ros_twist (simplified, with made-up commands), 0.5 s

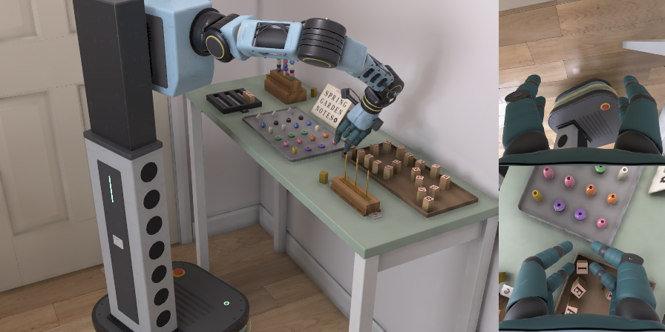R 338 -419 869, -2 47 -88, 100 3 -1, 24, tips 19 -20 131, 19 20 131, -19 19 131, -19 -19 131. L 145 377 465, 0 0 -100, 87 -49 0, 112, tips 19 66 131, 19 -66 131, -19 -66 131, -19 66 131. Base. Camera -977 -1303 1626, 64 61 -47, 69 -73 -1

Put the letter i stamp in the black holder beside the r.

right_twist: {linear: {x: 0.000, y: 0.000, z: 0.000}, angular: {x: 0.00, y: 0.00, z: 0.00}}
right_gripper: {position: 0.015}
right_thumb: {thumb_x: 0.000, thumb_y: 0.010, thumb_z: 0.000}
right_index: {index_x: 0.000, index_y: -0.008, index_z: 0.000}
right_middle: {middle_x: 0.000, middle_y: -0.008, middle_z: 0.000}
right_ring: {ring_x: 0.000, ring_y: 0.009, ring_z: 0.000}
left_twist: {linear: {x: 0.000, y: 0.000, z: 0.000}, angular: {x: 0.00, y: 0.00, z: 0.00}}
left_gripper: {position: 0.112}
left_thumb: {thumb_x: 0.000, thumb_y: 0.000, thumb_z: 0.000}
left_index: {index_x: 0.000, index_y: 0.000, index_z: 0.000}
left_middle: {middle_x: 0.000, middle_y: 0.000, middle_z: 0.000}
left_ring: {ring_x: 0.000, ring_y: 0.000, ring_z: 0.000}
cmd_vel: {linear: {x: 0.000, y: 0.000}, angular: {z: 0.000}}
